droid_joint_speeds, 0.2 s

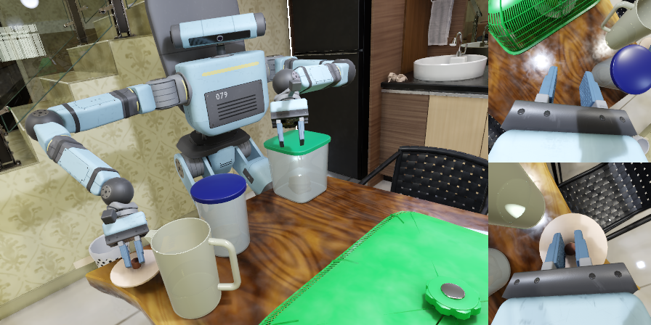R joints 92 83 -112 100 -127 38 51, 597 -630 78, 64 -15 -75, -22 -98 0, 19. L joints 89 -1 -83 74 -121 60 40, 687 -197 267, 54 -46 -71, -65 -76 0, 40. Torso joints 217. Camera 1262 -700 539, -79 48 -39, 57 81 -13

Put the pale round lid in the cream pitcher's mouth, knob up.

[0.22, 0.24, 0.23, 0.25, 0.76, 0.14, -1.16, 1.00, 0.00, 0.00, 0.00, -0.01, 0.00, 0.00, 0.00, 0.57, 0.000]
